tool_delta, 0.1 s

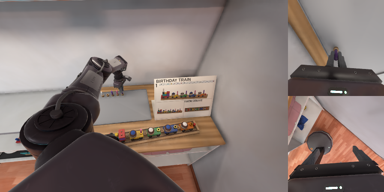R 408 447 -168, 0 100 0, 74 0 -67, 110. L -190 662 655, 0 100 0, -36 0 -93, 11. Base. Head 42 48. Camera 720, 0 75 67, 100 0 0

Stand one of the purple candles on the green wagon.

R499500500500500500500 L502501471500500500496 B500500500
